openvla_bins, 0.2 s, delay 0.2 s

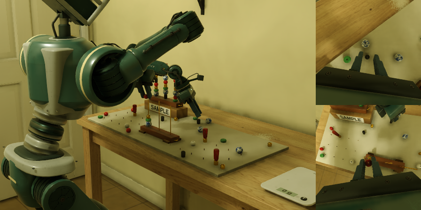R -47 -41 1729, 23 71 66, 91 10 -41, 20. L 177 35 1869, 50 86 14, -19 26 -95, 31. Base. Camera 590, -1 -96 -26

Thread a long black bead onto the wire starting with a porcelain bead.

130 129 133 128 128 128 36 129 131 128 128 128 128 72 128 128 128
